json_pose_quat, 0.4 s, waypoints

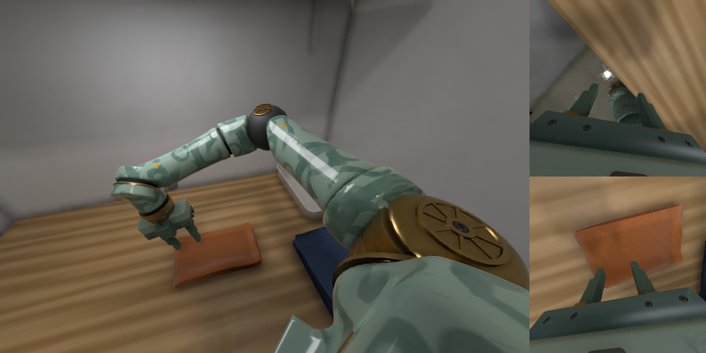R 505 -209 876, -14 -19 -97, -61 -76 23, 46. L 439 243 939, 9 -1 -100, -2 -100 1, 67. Base. Head -54 36. Camera 147 -71 1318, 47 -66 -58, -81 -58 0
{"right": {"position": [0.505, -0.209, 0.876], "rotation": [0.113, 0.937, -0.328, -0.033], "gripper": 0.046}, "left": {"position": [0.439, 0.243, 0.939], "rotation": [0.006, 0.999, -0.007, 0.045], "gripper": 0.067}, "base": [0.000, 0.000, 0.000], "head": [-0.949, 0.620]}

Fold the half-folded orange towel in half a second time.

{"right": {"position": [0.534, -0.171, 0.839], "rotation": [0.129, 0.935, -0.328, -0.046]}}
